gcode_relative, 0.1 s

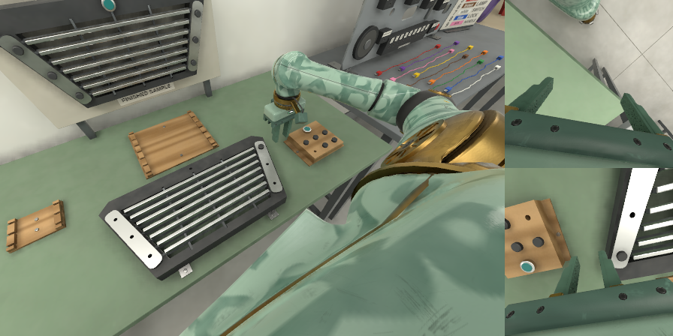R 395 -446 88, 0 0 -100, 18 98 0, 32. L 313 328 131, 1 0 -100, -33 94 0, 110. Base. Head -44 53. Camera 110 -52 544, 44 -42 -80, -69 -72 0

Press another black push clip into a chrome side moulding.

T1 G91 G1 X-10.4 Y-16.1 Z-0.7
T2 G91 G1 X0.0 Y0.0 Z0.0 A0.0 B0.0 C0.0 S110.0
